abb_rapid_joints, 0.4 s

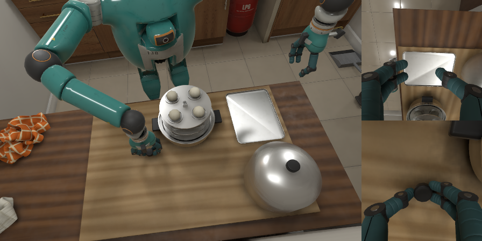R joints 103 51 -98 84 100 -68 -38, 542 -169 37, 0 0 -100, 0 100 0, 23, tips 0 -20 145, 12 19 147, -12 20 146. L joints 112 89 -88 89 -72 93 13, 486 409 245, 0 0 -100, 98 -19 0, 46, tips 0 32 146, 12 -31 147, -12 -31 146. Torso joints 457. Base. Camera 887 -83 805, -50 8 -86, 27 96 -7
T_ROB_R: MoveAbsJ [102.7,51.4,-97.9,84.2,100.0,-67.9,-38.3], vmax, fine, tool0;
T_ROB_R: g_MoveTo 22.5;
T_ROB_R: Set_thumb [0.0,-19.8,145.4];
T_ROB_R: Set_index [11.5,19.5,146.6];
T_ROB_R: Set_middle [-11.5,20.3,146.1];
T_ROB_L: MoveAbsJ [112.3,88.6,-88.2,89.0,-72.3,93.0,13.2], vmax, fine, tool0;
T_ROB_L: g_MoveTo 45.7;
T_ROB_L: Set_thumb [0.0,31.8,145.5];
T_ROB_L: Set_index [11.5,-31.1,147.1];
T_ROB_L: Set_middle [-11.5,-30.8,146.5];
Set_torso [456.9];
Set_base [0.0,0.0,0.0];

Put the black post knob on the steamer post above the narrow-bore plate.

T_ROB_R: MoveAbsJ [104.7,52.8,-96.3,85.2,101.2,-70.8,-40.7], vmax, fine, tool0;
T_ROB_R: g_MoveTo 7.5;
T_ROB_R: Set_thumb [0.0,-10.4,141.9];
T_ROB_R: Set_index [11.5,11.0,143.8];
T_ROB_R: Set_middle [-11.5,12.8,143.5];
T_ROB_L: MoveAbsJ [112.3,88.5,-88.2,89.0,-72.4,93.0,13.3], vmax, fine, tool0;
T_ROB_L: g_MoveTo 46.1;
T_ROB_L: Set_thumb [0.0,32.4,145.5];
T_ROB_L: Set_index [11.5,-31.3,147.0];
T_ROB_L: Set_middle [-11.5,-31.0,146.4];
